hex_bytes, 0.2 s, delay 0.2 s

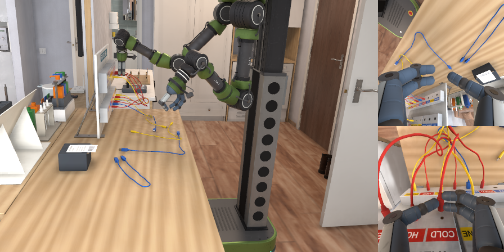R -382 376 2033, -2 100 0, 17 0 -99, 5, tips 0 -12 128, 12 10 130, -12 10 131. L -64 393 1395, -25 94 23, -68 0 -73, 21, tips 0 20 130, 12 -18 130, -12 -18 131. Base. Camera 1429, 1 31 95, 100 -5 0

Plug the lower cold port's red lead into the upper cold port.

7BC8098037E97BD7E4FFF8008347D98007CD7E68007DA7E6800800800800800800D4C800800800800800800800800800800800800
